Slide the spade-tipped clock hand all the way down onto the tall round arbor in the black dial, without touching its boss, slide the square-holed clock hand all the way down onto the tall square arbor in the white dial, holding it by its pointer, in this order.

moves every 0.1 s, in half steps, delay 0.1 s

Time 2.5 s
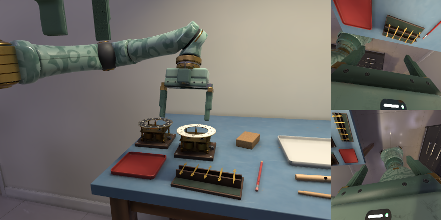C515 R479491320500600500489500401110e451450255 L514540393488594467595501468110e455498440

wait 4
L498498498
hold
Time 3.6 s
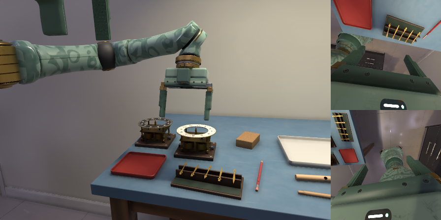C515 R479491320500600500488500401110e451450255 L514540393488594467595500467100e455499440

L500522500
L500534498500500500466
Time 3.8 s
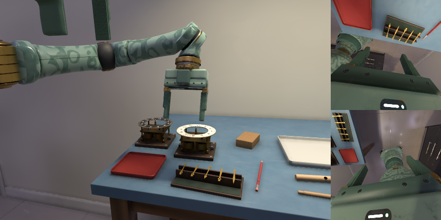C515 R479491320500600500488500401110e451450255 L514541393489594468595500468071e454499441

L498544500
L498550500500500500481
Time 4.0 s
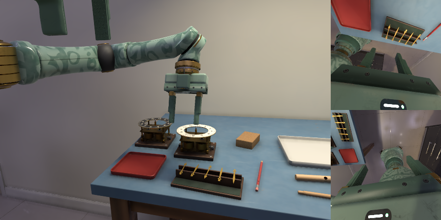C515 R479491320500600500489500401110e451450255 L514544393489594468595500468041e454500441

L498552500
L498552500
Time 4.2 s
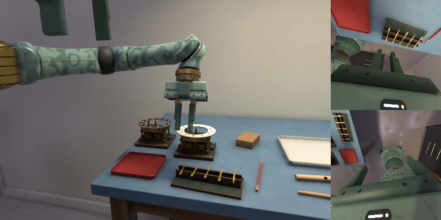C515 R479491320500600500489500401110e451450255 L514551393489594468595500468022e454503441

L498554500
L500554500
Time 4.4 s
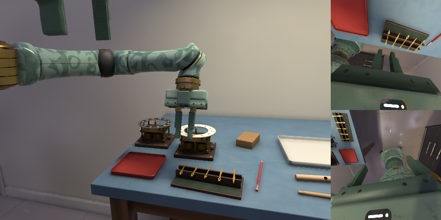C515 R479491320500600500489500401110e451450255 L514555393489594468595500468022e454504441

L500548500
L498540500
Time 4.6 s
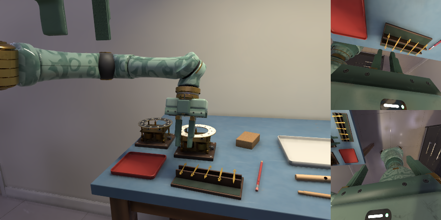C515 R479491320500600500488500401110e451450255 L514561393489594468595500468022e454507441

L498530500502500500500
L498518500
